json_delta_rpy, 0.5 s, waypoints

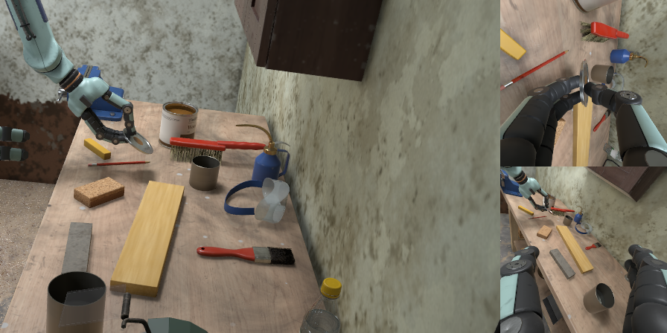R 511 -94 1183, 53 79 -31, 83 -39 41, 152, tips 0 -92 177, 15 90 178, -15 90 178. L 539 495 996, 72 24 -65, 61 21 76, 0, tips 0 12 176, 15 -9 177, -15 -9 177. Camera 1065 -956 1672, -11 90 -43, 97 20 17

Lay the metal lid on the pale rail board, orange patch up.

{"right": {"position": {"x": 0.0, "y": -0.1, "z": 0.3}}, "left": {"position": {"x": 11.7, "y": -12.8, "z": 0.5}, "rotation": {"roll": 0.0, "pitch": 0.4, "yaw": 0.0}, "thumb": {"thumb_x": 0.0, "thumb_y": -13.8, "thumb_z": -6.9}, "index": {"index_x": 0.0, "index_y": 8.2, "index_z": -3.4}, "middle": {"middle_x": 0.0, "middle_y": 8.3, "middle_z": -3.3}}}
